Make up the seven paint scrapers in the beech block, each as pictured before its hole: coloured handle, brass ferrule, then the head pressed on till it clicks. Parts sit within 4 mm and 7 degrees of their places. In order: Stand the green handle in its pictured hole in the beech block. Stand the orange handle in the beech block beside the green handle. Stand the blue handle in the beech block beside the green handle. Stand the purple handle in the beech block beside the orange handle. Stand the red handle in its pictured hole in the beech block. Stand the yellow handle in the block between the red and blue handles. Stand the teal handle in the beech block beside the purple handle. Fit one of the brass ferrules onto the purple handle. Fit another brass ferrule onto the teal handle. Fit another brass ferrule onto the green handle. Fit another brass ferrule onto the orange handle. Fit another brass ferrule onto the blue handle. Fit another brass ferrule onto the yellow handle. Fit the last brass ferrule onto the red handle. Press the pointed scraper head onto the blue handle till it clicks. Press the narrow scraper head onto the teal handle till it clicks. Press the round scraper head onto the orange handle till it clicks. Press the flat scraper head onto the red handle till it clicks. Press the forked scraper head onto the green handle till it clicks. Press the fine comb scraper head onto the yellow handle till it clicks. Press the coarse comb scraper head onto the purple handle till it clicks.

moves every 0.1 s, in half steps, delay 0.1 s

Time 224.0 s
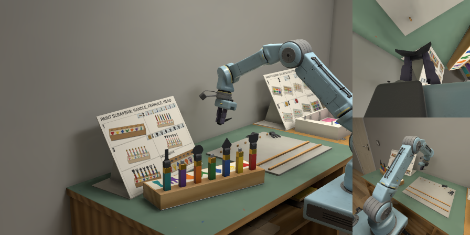C515 R543631727486598486556496417021e608554682

R493464404528452475500
R493470402528452475500
R491480404530452477500
R491482402532452481500
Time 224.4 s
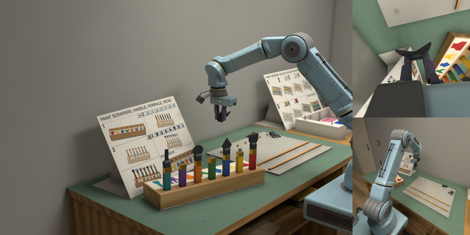C515 R541624706507600505581498441021e605548664

R489482401535452485500
R487482401535452489500
R487482401535452491500
R487484403536454495500
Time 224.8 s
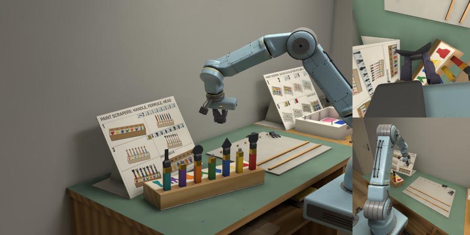C515 R538620685510594534596500473021e607543646

R485486401538452496500
R482490399536452501500
R480496399535454505500
R481502401535454507500e515498442
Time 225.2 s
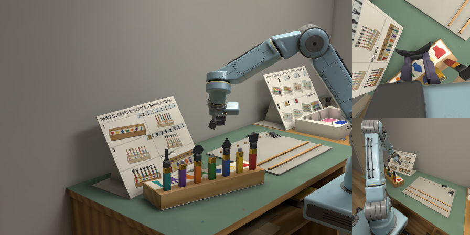C515 R535618663494580559600501509021e610540630

R480508399535452509500
R482512397531454511500
R482516393525460512500
R485526405517472508500
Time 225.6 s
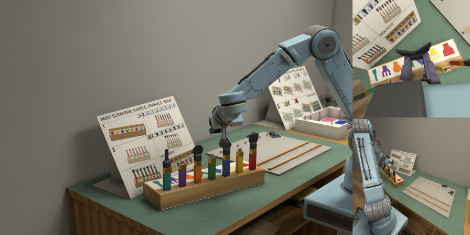C515 R530620640466562570590501543021e612541617

R489536431509486505500
R494540458502494502500
R498532482500498500500
R502522496
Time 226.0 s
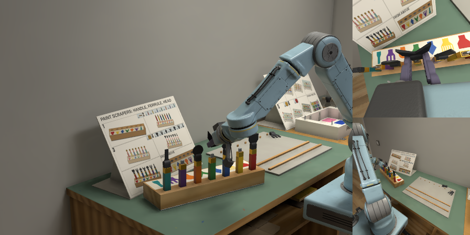C515 R528627627457557570585501552021e608546610

R500510500
hold
hold
hold
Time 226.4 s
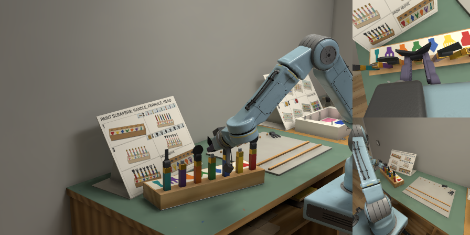C515 R528629627457557570585501552021e608546610

hold
R500506502500502500500
R498512502498504500500
R498514502
R500514500
R502512500
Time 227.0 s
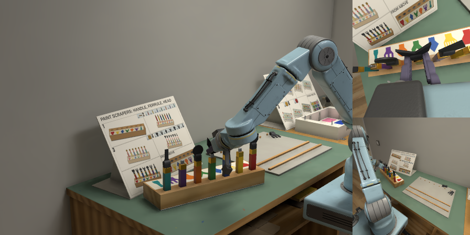C515 R528631627458558570586501550021e606548610

R500510500
R500508500
hold
hold
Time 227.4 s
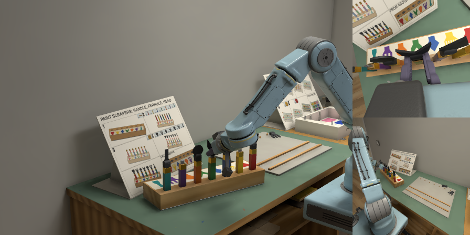C515 R528633627458557570586501551021e605548609

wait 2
R498508500
R498512502
R500516502
R500518502
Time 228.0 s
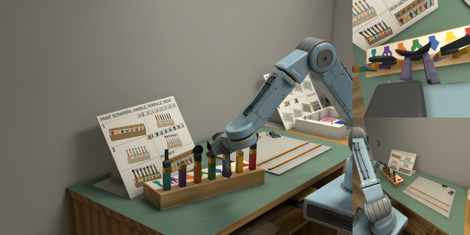C515 R528634627458557570586501551021e605549609

R498518500
hold
R498516502
R498514502
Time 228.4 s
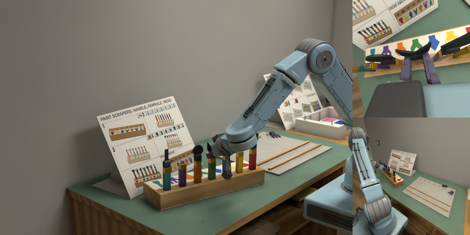C515 R528634627458557571586501551021e604549608

R500508500
R500500500
R500496502
R498492502
hold
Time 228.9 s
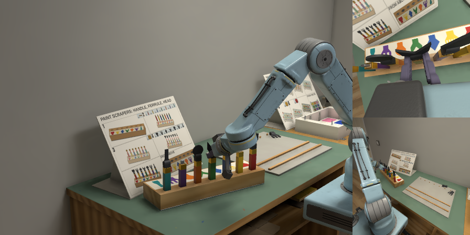C515 R528634627458558570586501551021e605549609

hold
hold
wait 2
R500502500
R500504500
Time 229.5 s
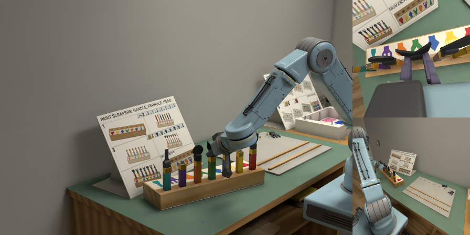C515 R528634627458558570586501551021e605548609

R500504500
R500504500
hold
hold
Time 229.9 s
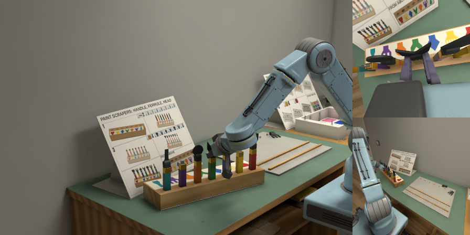C515 R528634627458558570586501551021e605549609

hold
R500500500500502500510
R500500500500502500509
hold
hold
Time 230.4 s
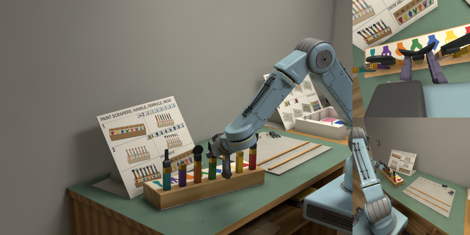C515 R528634627459558571587501550030e605549609

R502498496
R501492488
R508482473
R516470460
